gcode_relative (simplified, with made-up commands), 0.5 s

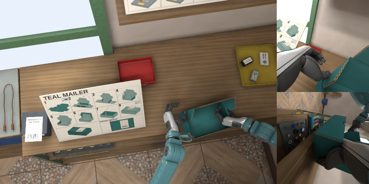R 608 -87 829, 85 9 -52, -5 100 9, 4, tips 16 38 123, 19 57 123, 5 58 123. L 609 131 947, 51 -68 -52, -81 -59 -2, 33, tips 16 -26 123, 21 -73 125, 4 -74 125. Base. Camera 321 363 2196, 30 -4 -95, -16 -99 0

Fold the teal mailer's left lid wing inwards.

T1 G91 G1 X0.0 Y0.0 Z0.0 A0.0 B0.0 C0.0 S0.0
T2 G91 G1 X13.6 Y-24.4 Z0.9 A5.0 B3.9 C-14.5 S2.8
T2 M100 (thumb) 2.0 -26.9 -6.9
T2 M100 (index) -0.1 16.3 -3.7
T2 M100 (middle) 0.1 9.6 -2.5
